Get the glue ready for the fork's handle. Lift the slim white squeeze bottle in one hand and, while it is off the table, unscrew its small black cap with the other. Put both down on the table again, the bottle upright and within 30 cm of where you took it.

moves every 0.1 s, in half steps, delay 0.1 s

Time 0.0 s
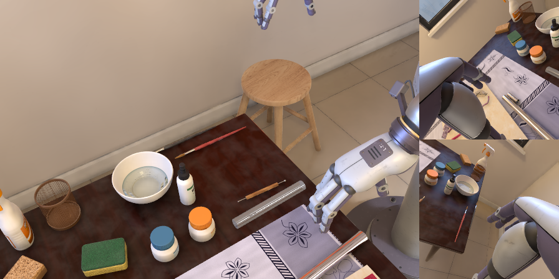C545 R537645495500600500404500471106t516488636i528615637m505616638r482616634 L549659366501600500596499529106t517512636i528385637m506384638r482384634

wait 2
Rr501490502
Rr504459498
Rr506431479
Rr505431459
Rr503457464
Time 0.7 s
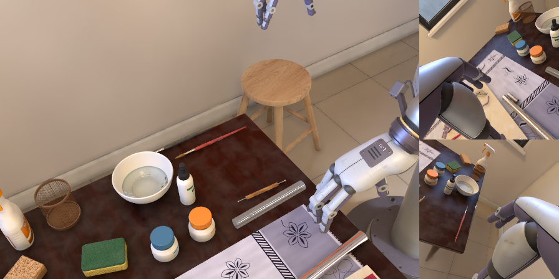C545 R537645495500600500404500471106t516488636i528615637m506616638r486576632 L549659366501600500596499529106t517512636i528385637m505384638r482384634

Rr501482473
Rr500494486
Rr500497492 Li500501500r500501500
Rt500505501i500498500m500497500r500499496 L498500503503498502500t500495501i500503501m500501500r500503500
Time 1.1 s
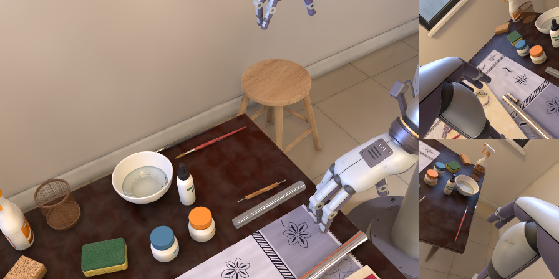C545 R537645495500600500404500471106t516488636i528615637m506616638r489532592 L549659366501600500596499529106t517512636i528385637m505384638r482384634

Rt500520504i499490503m500489501r500499495 L496500509508496506500t500481504i499511503m500507501r500505500
Rt500504501i500496501m500495500r500500499 L491502516513494512500t500496501i500504501m500505500
Rt500510501i500495501m500496500r500499499 L485504524520492517500t500493501i500503501m500502500r500505500
Rt501520501i499490501m500492500r500499497 L483504530526490519500t500483501i500509501m500504500
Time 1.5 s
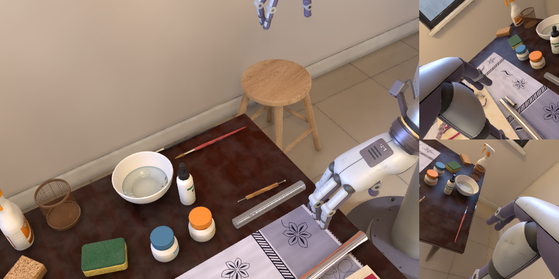C545 R537645495500600500404500471092t517500638i528608639m506608638r489531586 L548660368496600506595502532093t517501639i528393639m506389638r483388634

Rt500498499i500500499m500498500r500500502 L481506533527488520500t500501499i500501499m500504500r500504500
Rt500494498i500501498m500497499 L477510535529488518500t500504498r500504500
Rt499489497i500503498m500500499 L474514538529488518500t500509498i500497498m500504500r500504500
Rt500499499i500498500m500497500 L473516540530486517500t500501499i500502499m500504500r500505500
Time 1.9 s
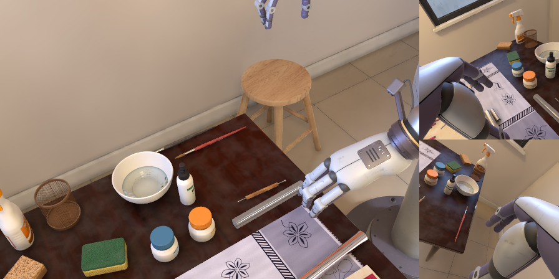C545 R537645495500600500404500471087t517502638i528606639m505605638r489530587 L543661376480595525591509541088t516498638i527395639m506393638r483393634

Rt500501500i500497500m500498500 L471516540530484517500t500498500i500504500m500504500
Rt501517501i499491501m500490500r500500497 L467520542530484517500t500496500i500505500m500504500r500505500
Rt500503500i500499500m500497500r500501500 L465524544528484516500t500496500i500505500m500504500r500504500
Rt500503499i500497499m500495500r500500501 L463526547529484514500m500505500r500505500
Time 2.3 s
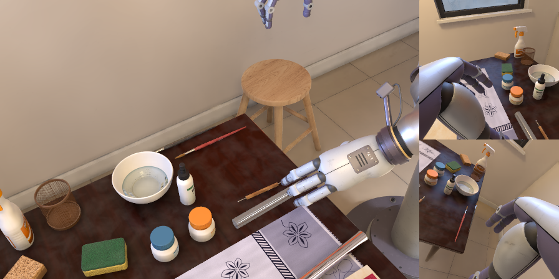C545 R537645495500600500404500471082t517503637i527602638m505601638r489530588 L536664386464584542584509553085t517499637i527397638m506397638r484398634

Rt499498499i500498499r500500501 L462528549528482513500t500496500i500505500m500505500r500504500
Rt500503500m500496500 L457532553528480513500t500496500i500505500m500505500r500505500
Rt500515500i500494501m500491499r500499498 L454536556529478511500i500505500m500505500r500504500
Rt500503500i500496500m500498500r500500501 L450540558526476512500t500496500i500505500m500505500r500505500
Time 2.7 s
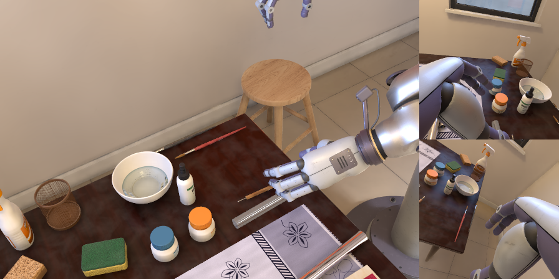C545 R537644495500600500404500471073t516507637i527598638m506596638r489531588 L526670397450569552575505566074t517494637i527403638m506403638r484404634

Rt500502500i500495500m500497500r500500501 L449542557522474511500i500505500m500505500r500504500
Rt500499500i500496500m500497501 L446548557517472510500t500496500i500505500m500505500r500505500
Rt500502500i500495500m500495500 L447548553515470511500t500496500i500505500m500505500r500504500
Rt500504500i500495500m500495500 L446548550512468511500t500496500i500504500r500504500
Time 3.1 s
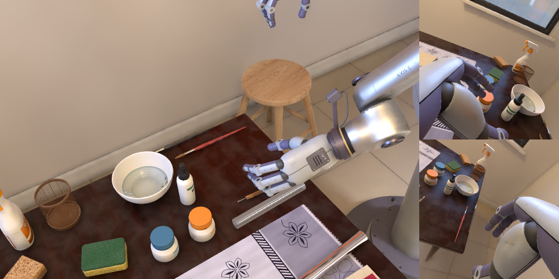C545 R537645495500600500404500471062t516513637i526593638m506591638r489530589 L514679409434556551560498580065t517490637i526409638m505409638r485409634

Rt500504500i500495500m500496500 L450544545506466512500t500496500
Rt500504500i500495500m500495500 L453544540503466512500t500496500
Rt500504500i500495500m500496500 L457542535501466513500t500491499i500506499m500504499
Rt500504500i500495500m500495500 L463538527499468514500t501480497i499512498m500507498
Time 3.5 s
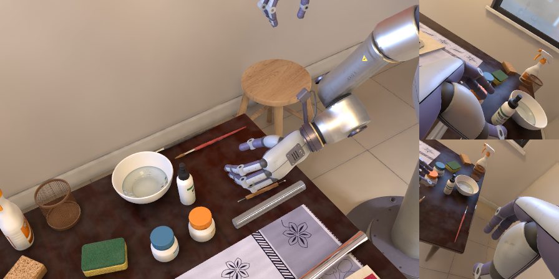C545 R537645495500600500404500471052t517517637i526587638m505585638r489530589 L502689418418546534538498593056t517486637i526413638m506413638r485413634

Rt500504500i500495500m500496500 L467536525498468516500t500497500i500502500m500501500
Rt500504500i499495500m500495500 L469534519498466516500t500506501i500495501m500497501
Rt500504500i499495500m500496500 L471530516500468517500m500496501
Rt500504500i499495500m500495500 L476528512500470517500
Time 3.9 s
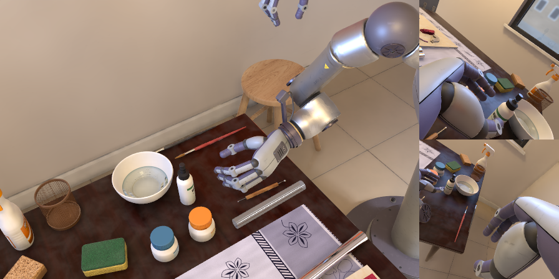C545 R537645495500600500404500471041t517522637i525581638m506579638r489530589 L494696423408537511513502599045t517478637i525418638m506415638r485413634

Rt500504500i499495500m500496500 L477526511500470517500t500502500
Rt500505500i500496500 L479524509501470518500
Rt500503499r500500499 L482522504501472518500
Rt501515496i499492498m500492497r500499496 L485520504501480516500
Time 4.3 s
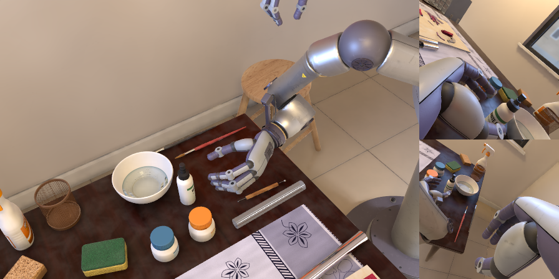C545 R537645495500600500404500471031t517526637i525574638m506574638r489530589 L489701424403524489490502599053t517483637i526414638m505413638r485413634

Rt500502500i500499500m500499500r500500499 L484518501502488511500
Rt500508499i500495499m500496499r500500498 L488512499501492506500
Rt499494502i500504501m500504502r500501502
Rm500503501
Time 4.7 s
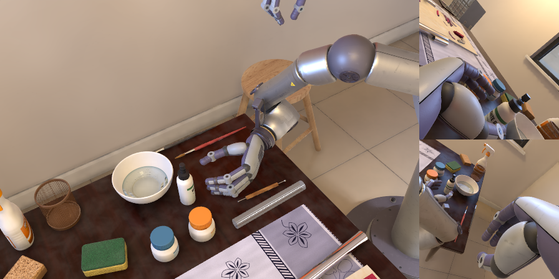C545 R537645495500600500404500471020t517534636i524570637m506570637r489530587 L486705424404516478478500597053t517483637i526414638m505413638r485413634

hold
hold
L494502498
L483506493
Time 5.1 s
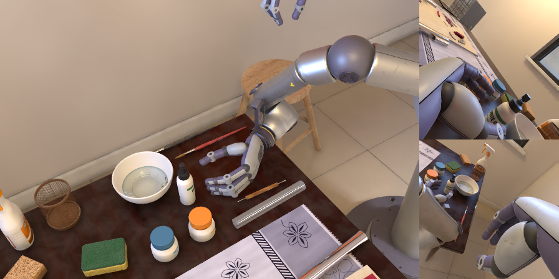C545 R537645495500600500404500471027t516530637i524573638m505573638r489531588 L486705424404516478477500597053t517483637i526414638m505413638r485413634

L472510487
L463510486502502501500
L461508489
L461508489
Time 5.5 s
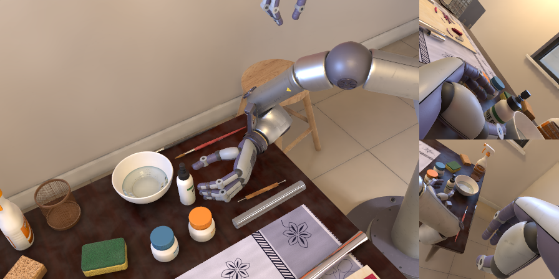C545 R537645495500600500404500471027t516530637i524573638m505573638r489531588 L480706421404515478478500598053t517483637i526414638m505413638r485413634

L470506490
L478504493
L487502498
hold
